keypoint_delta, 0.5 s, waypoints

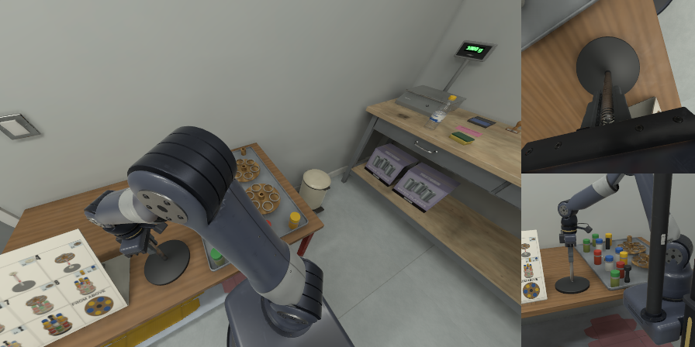R -351 571 226, 0 100 0, 28 0 -96, 16. Base. Camera 708, 0 71 70, 100 0 0

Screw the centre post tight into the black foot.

R501500501501500509499501494 B500500500
